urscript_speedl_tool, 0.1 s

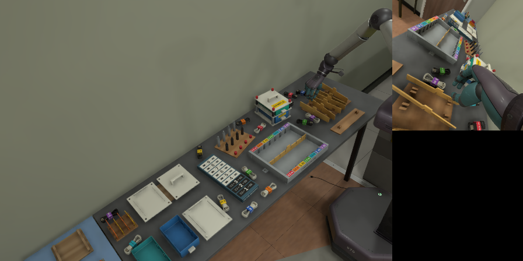R 549 1179 1518, -6 100 -3, -84 -7 -54, 14, tips 15 32 124, 24 62 126, 6 61 125, -10 40 66, -21 39 59. Base. Camera 1298, -8 66 74, 99 12 0

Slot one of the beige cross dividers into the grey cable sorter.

speedl(in_tool([0.001, -0.004, 0.099, 0.00, 0.00, 0.00]), a=5)
rq_move(217)
set_thumb([0.000, 0.000, 0.000])
set_index([0.000, 0.000, 0.000])
set_middle([0.000, 0.000, 0.000])
set_ring([0.000, 0.000, 0.000])
set_little([0.000, 0.000, 0.000])
set_base([0.000, 0.000, 0.00])
